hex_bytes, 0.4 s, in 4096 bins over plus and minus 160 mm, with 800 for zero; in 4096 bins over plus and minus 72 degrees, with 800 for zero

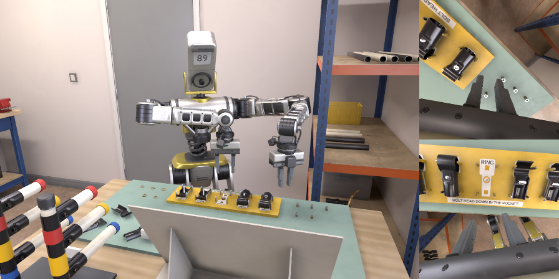R 52 465 1113, 0 100 0, -100 0 1, 47. L 262 478 1011, 0 100 0, 98 0 21, 22. Base. Camera 582, -1 29 96, 100 2 0

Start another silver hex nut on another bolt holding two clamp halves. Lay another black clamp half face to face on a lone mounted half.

A36A5682F8047FD8A69277898D180880180032BCCB800800800
